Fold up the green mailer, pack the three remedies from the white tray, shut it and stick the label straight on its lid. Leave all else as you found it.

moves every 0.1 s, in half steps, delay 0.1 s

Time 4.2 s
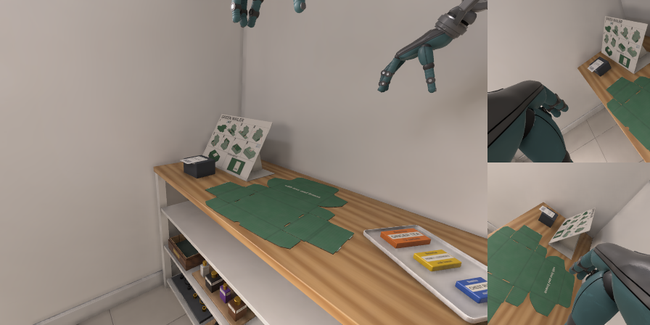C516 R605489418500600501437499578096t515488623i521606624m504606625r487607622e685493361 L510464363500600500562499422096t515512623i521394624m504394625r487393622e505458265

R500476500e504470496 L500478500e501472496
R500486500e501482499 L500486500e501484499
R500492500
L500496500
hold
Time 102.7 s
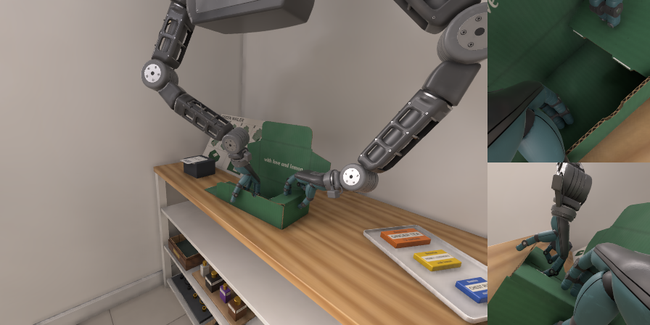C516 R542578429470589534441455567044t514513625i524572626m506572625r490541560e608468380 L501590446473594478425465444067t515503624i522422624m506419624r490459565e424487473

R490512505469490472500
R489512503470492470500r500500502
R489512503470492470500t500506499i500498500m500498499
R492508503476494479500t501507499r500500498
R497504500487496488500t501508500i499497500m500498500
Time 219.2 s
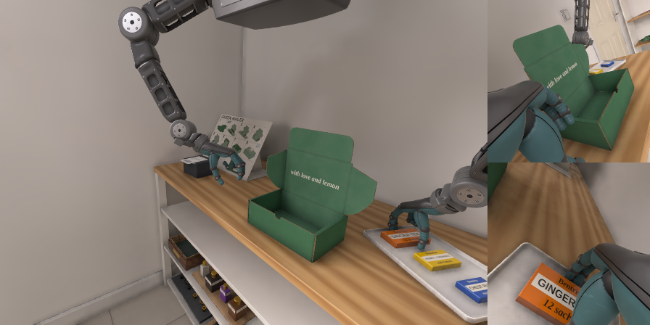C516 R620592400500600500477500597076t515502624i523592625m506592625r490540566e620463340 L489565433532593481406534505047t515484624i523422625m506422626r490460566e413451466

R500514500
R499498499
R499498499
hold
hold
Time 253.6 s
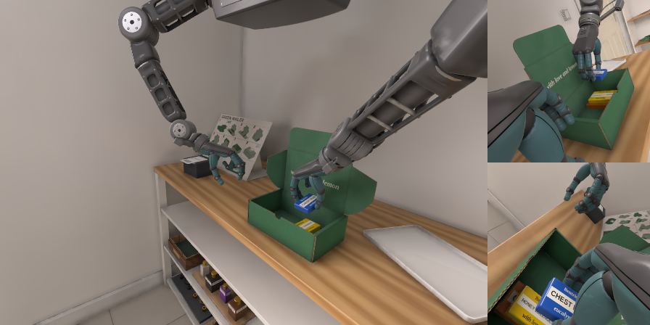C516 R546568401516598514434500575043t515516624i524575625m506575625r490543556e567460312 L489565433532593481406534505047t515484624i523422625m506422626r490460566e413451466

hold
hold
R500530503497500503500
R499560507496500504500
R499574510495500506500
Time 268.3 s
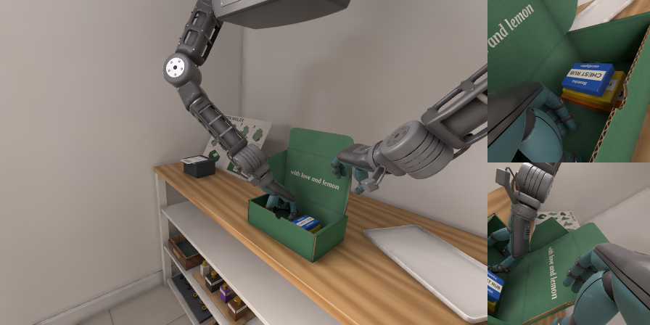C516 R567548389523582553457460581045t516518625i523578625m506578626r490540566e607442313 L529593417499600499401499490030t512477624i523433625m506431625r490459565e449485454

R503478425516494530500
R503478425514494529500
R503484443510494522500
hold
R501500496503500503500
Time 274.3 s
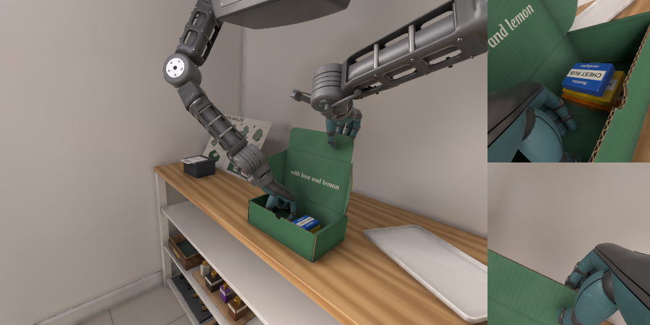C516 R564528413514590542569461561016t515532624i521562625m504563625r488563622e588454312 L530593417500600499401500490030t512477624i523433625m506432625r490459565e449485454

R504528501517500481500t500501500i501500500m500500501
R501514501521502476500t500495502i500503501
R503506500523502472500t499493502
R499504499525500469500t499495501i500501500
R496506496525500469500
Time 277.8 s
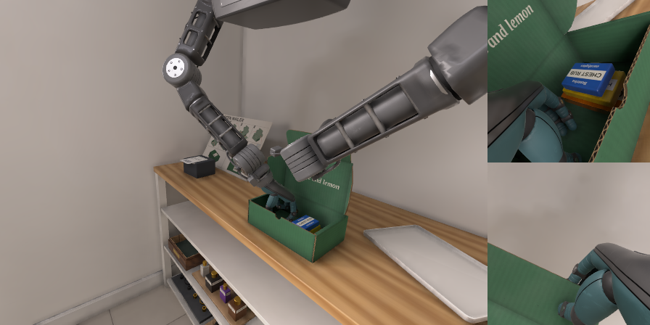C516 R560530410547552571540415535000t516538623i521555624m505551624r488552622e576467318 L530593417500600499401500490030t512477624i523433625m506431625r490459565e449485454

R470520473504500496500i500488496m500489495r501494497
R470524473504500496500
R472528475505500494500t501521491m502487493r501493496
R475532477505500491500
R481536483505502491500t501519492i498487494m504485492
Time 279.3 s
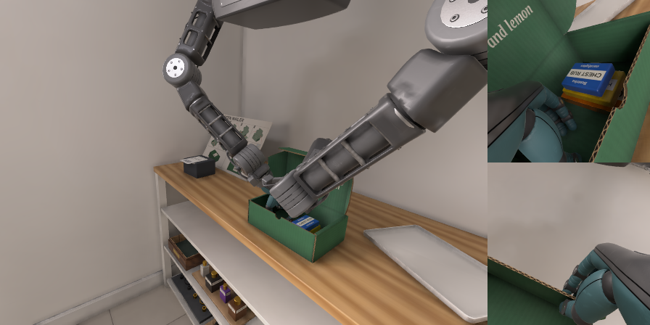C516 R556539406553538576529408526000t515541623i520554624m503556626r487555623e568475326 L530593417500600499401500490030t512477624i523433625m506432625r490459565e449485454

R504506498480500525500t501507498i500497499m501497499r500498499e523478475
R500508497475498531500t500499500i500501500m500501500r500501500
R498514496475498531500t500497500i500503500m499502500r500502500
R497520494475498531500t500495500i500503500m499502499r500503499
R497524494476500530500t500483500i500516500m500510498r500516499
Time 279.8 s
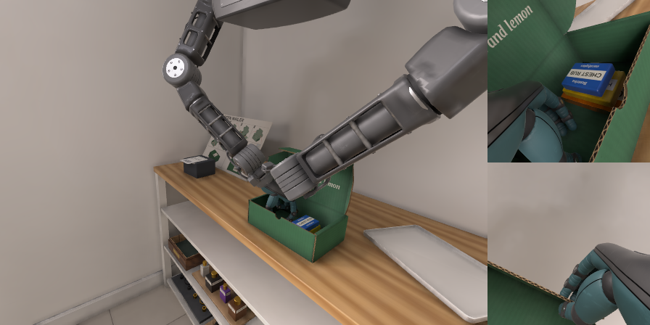C516 R556539406546555569543418537008t514538624i521558625m503562628r486562624e571470321 L530593417500600499401500490030t512477624i523433625m506432625r490459565e449485455

R500532494479500524500t501476500i499518500m501514497r502517496
R501536496484500518500t501479499i500519499m501512496r501514496
R503536500t500492500i500507500m501506496r502507496
R504536501497500506500t500501500i500501500m501499497r502501498
R506538503503500500500i500498501m501495499r501500499
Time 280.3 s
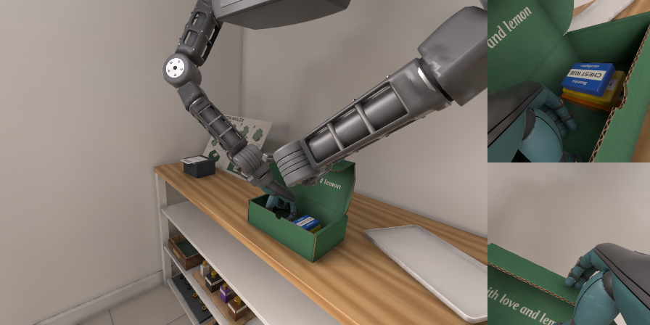C516 R555545405536571561554431548056t515513624i521580625m504587624r487585620e573468318 L530593417500600499401500490030t512477624i523433625m506431625r490459565e449485455

R506536503503500497500m500492500r501498500
R504526504501500499500m499490501r500496501
Rm499490502r499493502
Rm499491502r499494502
Rm500493501
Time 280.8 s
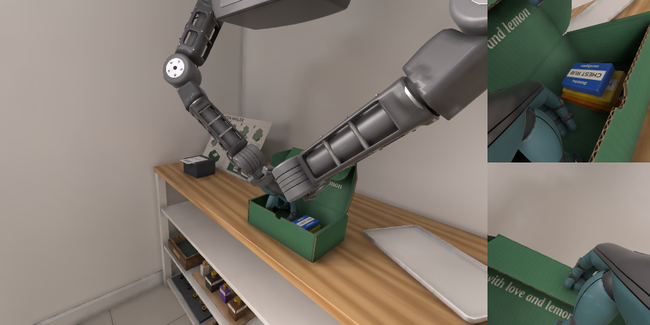C516 R556551406538568563553429546049t515516624i521578626m504581624r489582620e570471321 L530593417500600499401500490030t512477624i523433625m506431625r490459565e449485454

Rr499498501
Rr499498501
Rm500500501 L500500500500500500500
Rm500503501r500497500
Rr500496500
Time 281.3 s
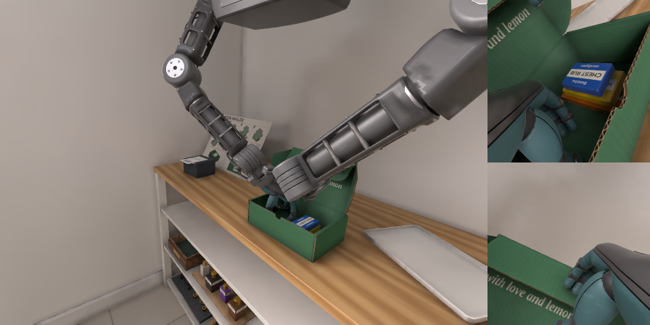C516 R556551406538569562553429546046t515516624i521578626m504575625r488580622e570471321 L529593417499600499401499490030t513476624i523432625m506431625r490459565e449485455

hold
Rm499502500
R497500497t500493501i500507500m499509500r500505500 Lm500499500
R481490483497498503500t500492501m499512500r500506500 Lt500504500i501495500m500495500
R464476468496498504500t500494500m500511499r500508500 Lt500511500i501488500m500488500r500500501
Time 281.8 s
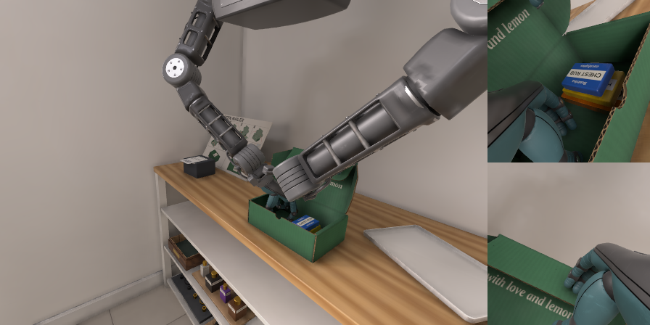C516 R556551405538569562553429546050t515514624i521580626m504579625r488579622e570471321 L529593417500600499401500490030t515476624i523431626m506431625r490459565e449485455

R457460461493500507500i500502500r500506500 Lt500515500i500485500m500485500
R464450465492500509500m500499500 L500498500t500513500
R481436470488496508500m500497501r499502499 L499484501503498497500t500507500i500494500m500492500
R503430470483492504500m500497501 L494466503503498494500m500497500
R525446463477486496500m500498500r500499500 L489444498503500484500m501500500
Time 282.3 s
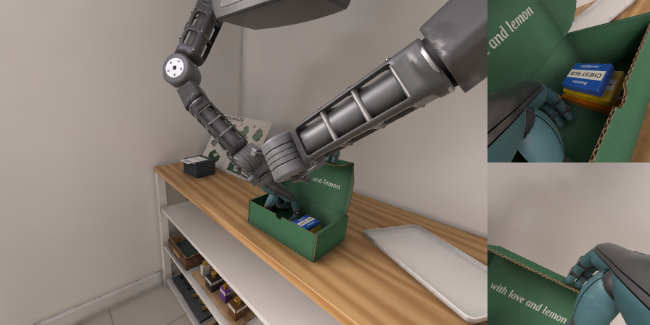C516 R547541397533575558556435551063t515509624i521585626m504587625r487588622e572462314 L530592417500600500401500489062t515492624i524415626m506414625r490459566e448485455

R539470457474480487500r501498500 L484428494503500476500m500501500
R547486454472476483500 L481418488504500469500
R547488451472476483500r500499500 L474418490503500467500
R550488453474476484500 L450428498503500470500
R549490455474476487500 L423442511502500477500
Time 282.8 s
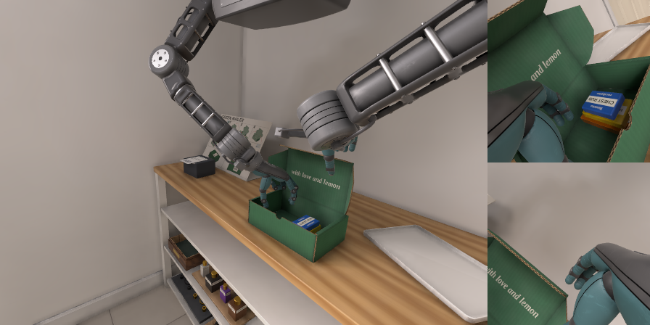C516 R556532386532583545541445573062t515508624i521585626m504586625r488586621e588447308 L526574416520598502403520489063t515492624i524414626m506414625r490459566e436478460

R549498463474474496500 L401458524502502483500
R547506475476474506500 L397466539502502486500e457460580
R543514491481474518500 L414466565501504487500e465458595
R537520504486478525500 L437464588499508489500
R533524514490480532500 L466462604495512490500
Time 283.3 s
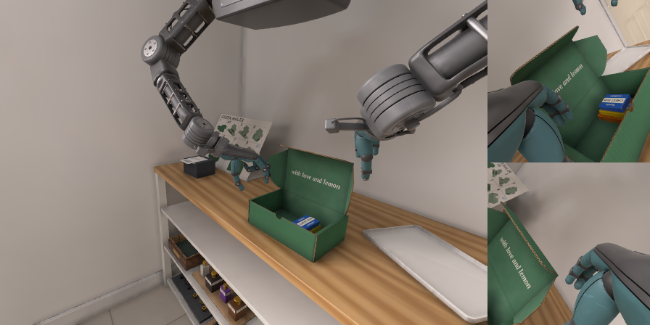C516 R568533378523592533522462590062t515508624i521585626m504586625r487586621e608433311 L505562423535594503407535491063t515492624i524414626m506414625r490459566e425468478

R528528517490484534500 L487466601488516495500
R525528520491484537500 L516474584478516504500
R522528523493486537500 L536484562470516513500
R524528521493486537500 L549490539466516517500
R524530521493486537500 L550494529467516519500
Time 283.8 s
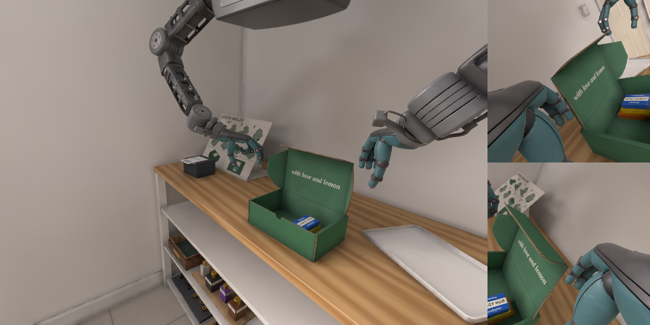C516 R573539382490596527517475595062t515508624i521585626m504586625r487586621e618426316 L504555444535593486406535497063t515492624i524414626m506414625r490459566e423457503

R522530523492486536500 L548496522467514519500
R521528522493486534500 L548496519468514517500
R518526522493488532500 L543496518471512517500
R517526520494490530500 L543498518474512517500
R514526523494490530500 L544498510472512516500
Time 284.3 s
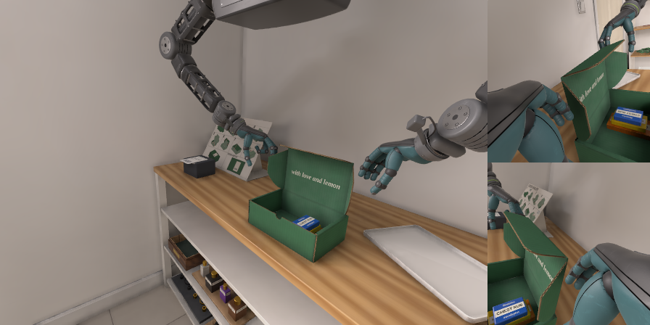C516 R578546387460590518511485598062t515508624i521585626m504586625r487586621e619430317 L515554449517589457402519502063t515492624i524414626m506414625r490459566e429457512

R511526529493488532500 L553498510471512517500
R506526535492488530500 L558498504472512516500
R491518546493490523500 L560500487479508511500
R478510548495494514500 L555500472489504506500
R481502534 L534500474494502503500
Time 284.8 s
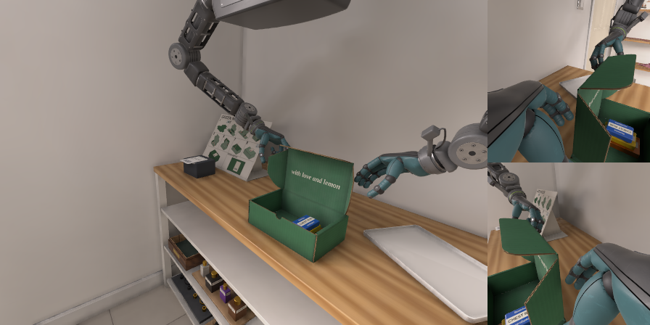C516 R579552394439578509505493600062t515508624i521585626m504586625r487586621e621441324 L528553450501578437401508508063t515492624i524414626m506414625r490459566e438465513

hold
hold
hold
R499500501 L501500499
R493500507 L507500493
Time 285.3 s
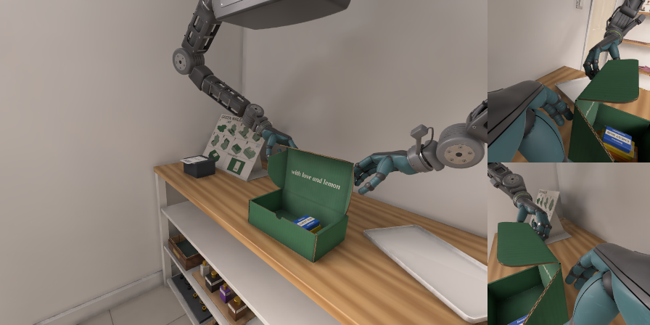C516 R576552399436577507504494600062t515508624i521585626m504586625r487586621e622444326 L532553446499576435401507509063t515492624i524414626m506414625r490459566e441469512

R486500512 L512500484
R482500514 L513500479
R482500514 L513500479
R481500515 L513500479501498501500
R482500517 L513500479
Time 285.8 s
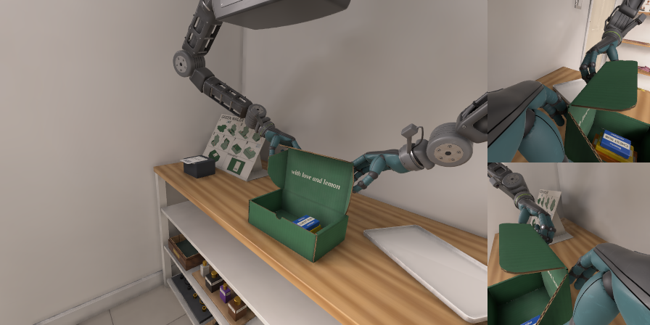C516 R573552402436577507504494600062t515508624i521585626m504586625r487586621e622445326 L535553442499576435401507509064t515493624i524414626m506414625r490459566e442471510

R482500514 L512500478
R482500511503500500500 L512500481499500499500t501499500
R482500508 L509500481500500497500t501498500
R480502504504500501500 L505500480500502494500
R482504500510498501500 L499502477498502493500t501497500
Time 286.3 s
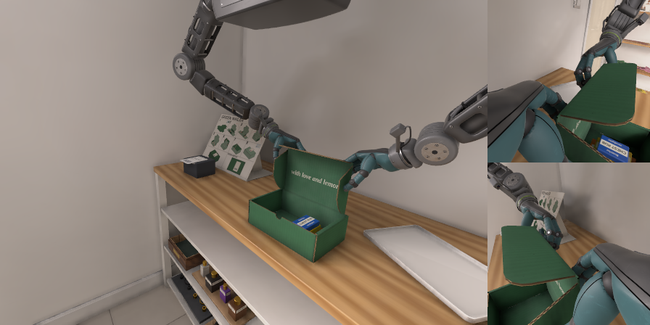C516 R568552404436577508504493600063t514507624i521585626m504586625r487586621e621448327 L538553437500577436401507509064t514493624i524414626m506414625r490459566e443475506

R480506493513498501500 L495504479497502489500e506502505
R478506488516496501500 L486504479496504486500e505498507
R481508485517496502500t501502500 L482508484496504483500t502497501e500498503
R482510484517496502500t502502501 L479512484496506483500e488502481
R482512481517496502500 L479514484496506483500e473508452
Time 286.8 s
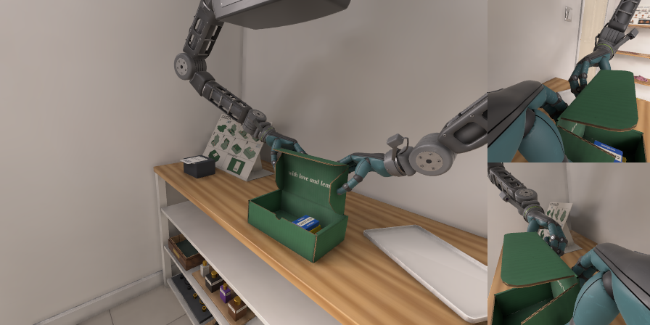C516 R564554402435575515501480598063t515507624i521585626m504586625r487586621e616451325 L535554433506575434402518511064t515492625i524414626m506414625r490459566e444475506

R481512483518494500500 L481512483498506482500t501499500e470508438
R484514485518492500500i500501500r500496500 L482514484496506480500t500495500i500503500m500503500r500500499
R485514487517492502500t500505500i500498500m500498500r500495500 L484516485498508482500t500491500i499505500m500505500r500500497
R484516485514490502500t499507500i500496500 L484516485496510483500t499494500i500504500m500503500
R484518485516490501500 L482518487498512485500t499495500i500505500m500503500r500500497
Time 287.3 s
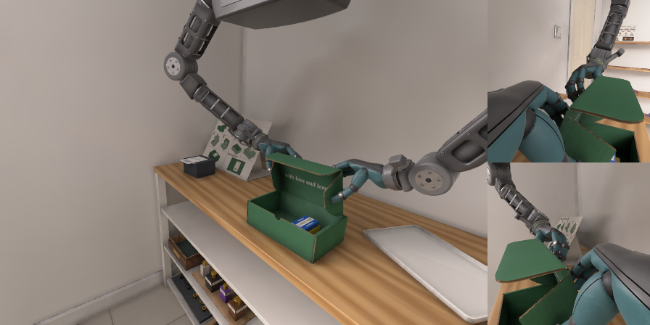C516 R560557399433571522496466594062t516509625i521586626m504585625r487582621e612456325 L531557429514571431407533516058t516489625i523414626m506418625r490459564e438477493

R484518488516490501500m500499500r500499500 L482520487496512483500t499497499r500500497
R487520488516488501500t500504499i500496500m500498500r500498500 L485522487498512485500t499498499i500504500m500501500
R487518491513488501500 L487520488496512486500t499500500i500503500m500499500r500499498
R493512493508492500500r500497500 L493512493500508492500t499501500r500499500
Rt500502500m500498500r500497500 Lm500498500r500500501
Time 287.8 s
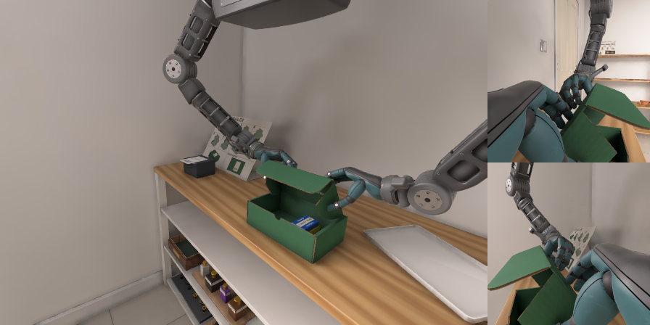C516 R556561396430567525487454588057t515511624i521584626m504582625r487580621e608462327 L527561426516567427414546523058t515489625i524414625m506419625r490459560e439480486

Rt500501500m500499500 Lt499500500i500502500r500501502
Lr500501502
Rt500501500i500498500 Lr500500502
Rt500501500 Lr500500502
Lt500499500
R497500500t500501500 Lr500500501
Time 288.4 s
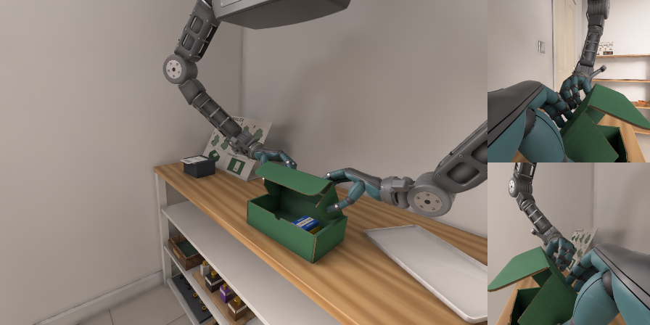C516 R556561396430567525487454588057t515510624i521584626m504581625r488577621e608462328 L527561426516567427415546524061t515491625i524414625m506417625r490459564e440480485

Ri500499500 Lr500500501
Rt500501500 Lt500499500
Lm500499500
hold
Rm500501500 Lt500499500
R507498495t500501500 L494502497
R521490486t501500500i501500500m500499500 L487502496
R531478477497504500500t500498500i500502500m500502500r500502500 L484500497
R534464471490510496500t500496500i500505500m500504500r500505500
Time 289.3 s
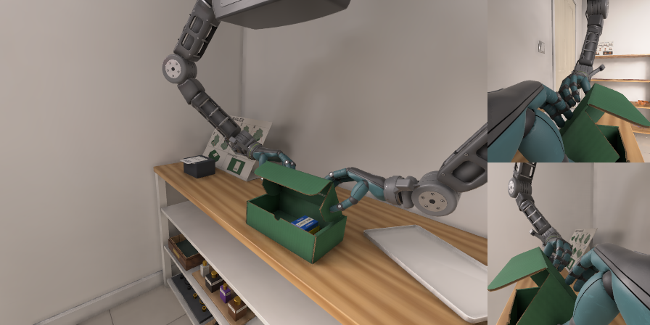C516 R558560394431568525486454588058t515510624i521584626m504581625r488577621e609461327 L526561426516567428415546524062t515492624i524412625m506416625r490460565e439480485

R525450472483516492500t500494500i500505500m500508500r500512500
R514440475478522488500 L499502499
R502440483475528489500r500507500
R494448489474530487500
R487462496474528487500
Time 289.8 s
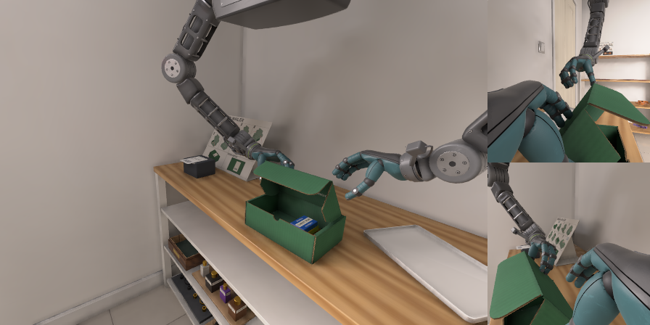C516 R563547388441577524500470595071t515504624i521589626m504589625r487590621e614443319 L525561426516567427414546524063t515492624i524412625m506416625r490460565e438479485

R480474504474526487500
R475484507475524489500
R474490511480522490500
R475496513481520491500e444502466
R477498511484518491500e426504460
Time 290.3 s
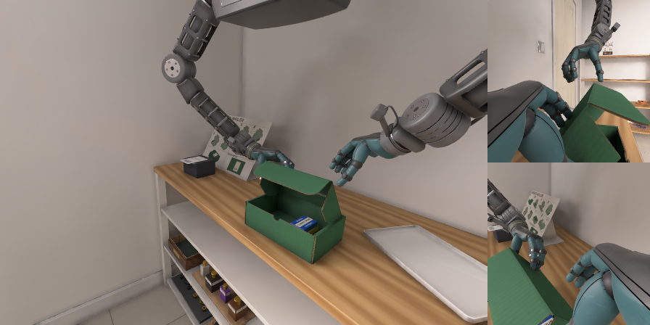C516 R558542390453586519518489598071t515504624i521589626m504589625r487590622e611434313 L525561426516567427414546524063t515492624i524412625m506416625r490460565e438479485

R481500507485514492500e416502459
R485498505490512493500e420500466
R489498506491510495500e447504482
R488498508491510495500e477508496
R488502508491510495500
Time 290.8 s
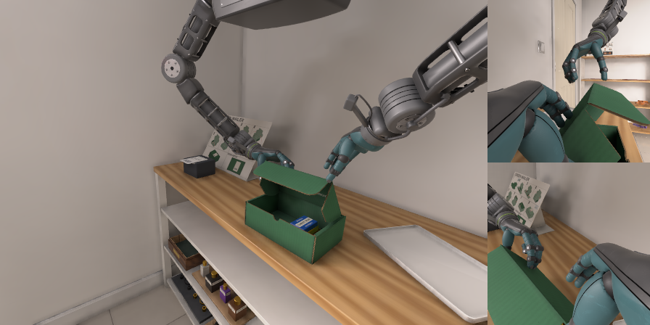C516 R554542392460590514529498596071t515504624i521589626m504589625r487590622e593435304 L525561426516567427414546524063t515492624i524412625m506416625r490460565e438479485

R482502511487514494500
R472500516480520490500e518536519
R463500518474524487500e500550518
R460502518471526487500e472560516
R463512518472526489500e450564511
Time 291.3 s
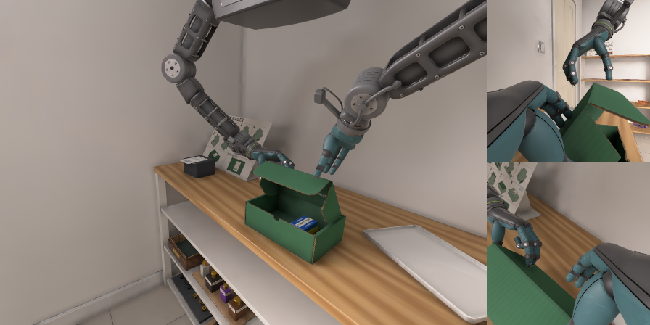C516 R548543395469595505545510589071t515504624i521589626m504589625r487590622e594442307 L525561426516567427414546524063t515492624i524412625m506416625r490460565e438479485

R468524517477524490500
R478536512484516491500
R488544508491508495500
R499538501
hold
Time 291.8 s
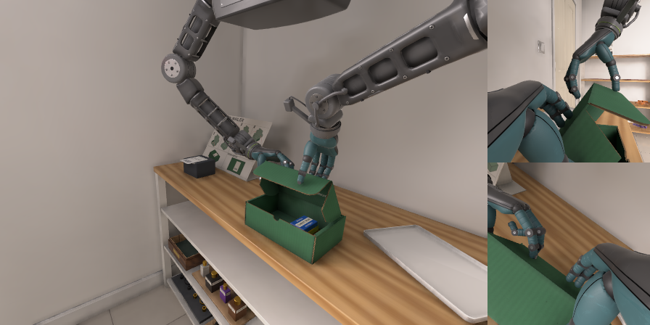C516 R543550398476597495558519579071t515504624i521589626m504589625r487590622e581455310 L525561426516567427414546524063t515492624i524412625m506416625r490460565e438479485

R501506499
hold
Rt500501500
hold
R500502500 L500498503
R497510497507498495500 L497492516
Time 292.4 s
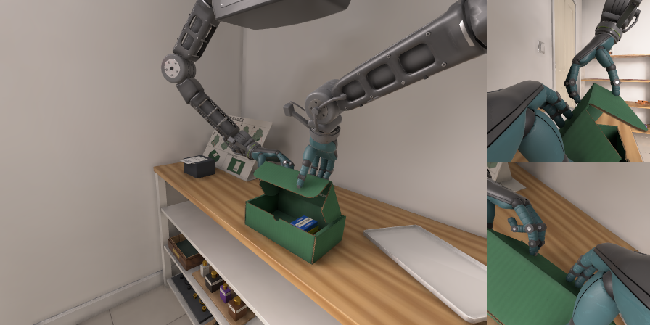C516 R543552398475597495558519579071t515504624i521589626m504589625r487590622e580456311 L525561426516567427414546524063t515492624i524412625m506416625r490460565e438479485

R494520495512498492500t499501500 L489484533
R491526492515496489500 L481478545
R490528493515498489500 L477476549503498500500t500500499i500499500m500498500r500500501
R493530493516498488500 L467472554504494501500t500501500
R496532496518498489500 L453468555504492501500r500500501e453448528
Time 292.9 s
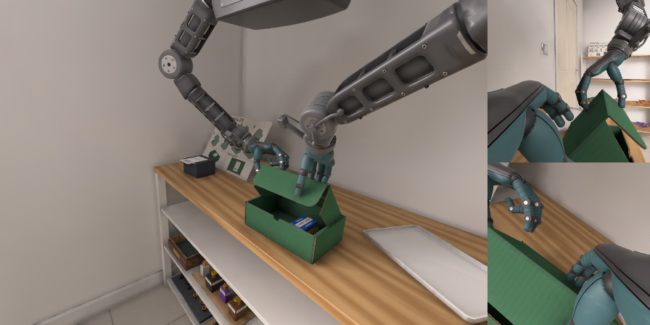C516 R542557397483598505557506582071t515504624i521590626m504590625r487590622e577456310 L521557435516568429414546524061t515491624i524415625m506415625r490460565e434475490

R499532499517500491500 L441466557507488501500e446436524
R501532501515500492500 L435466557508486500500e443426519
R501532501514500491500t500502501 L431464556510484501500
R503532500514500491500 L435466554510484501500
R500530497515500489500 L458478535
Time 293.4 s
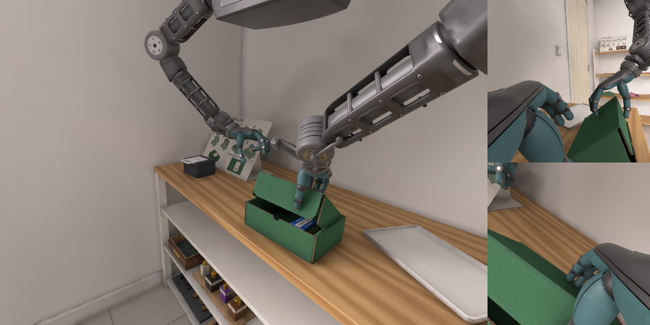C516 R542564397490598518557490582073t515502624i521590626m504590625r487590622e573459312 L507548449523573436411543517063t515492624i524414625m506415625r490460566e421459495

R495530493517498491500t500502500r500497500
R492530490514498491500t500506500i500498500m500498500r500495500 L501500501
R490526491511500494500t500508500i500497500m500497500
R491518492m500496500r500499500
Rr500499500
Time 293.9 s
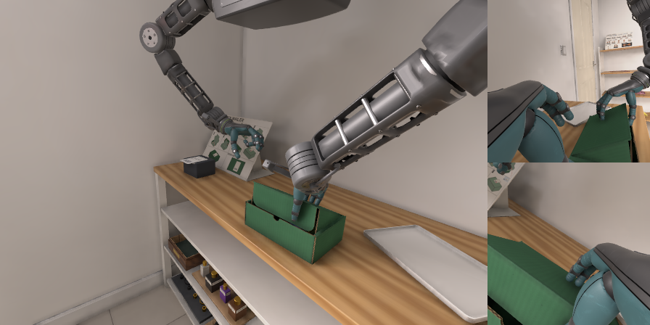C516 R541570396498595530555476580072t515504624i521589625m504592625r487588621e570464315 L503547453525574438411543515063t515492624i524414625m506415625r490460566e417452495

Ri500497500
hold
Rt500505500
R494504497493498502500t500502500i500499500m500498500r500499500
R491504495486498501500t500499500i500501500m500500501r500500501
R487502494482498500500t500498500i500502500m500502500r500502500
R485502492479498500500t500496500i500504500m500503500r500504500
